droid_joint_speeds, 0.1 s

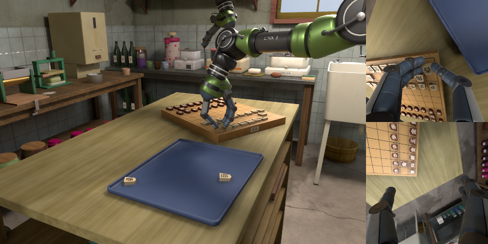R joints -1 56 31 5 -110 7, 745 -199 250, 26 0 -96, 96 -11 26, 126, tips 0 -75 146, 12 74 147, -12 74 147. L joints -11 7 79 -25 -71 -108, 521 151 60, -7 -21 -98, 58 79 -21, 14, tips 0 17 145, 12 -13 145, -12 -16 147. Torso joints 805. Base. Camera 81 911 349, 58 -75 -31, -79 -61 -1

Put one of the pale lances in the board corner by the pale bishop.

[0.00, 0.00, 0.01, 0.00, -0.01, 0.00, 0.00, 0.000, 0.000, 0.000, 0.000, 0.000, 0.000, 0.000, 0.000, 0.000, -0.01, 0.02, -0.09, -0.01, 0.06, 0.04, 1.00, 0.000, 0.000, 0.000, 0.000, 0.000, 0.000, 0.000, 0.000, 0.000, 0.000, 0.000, 0.000, 0.00]
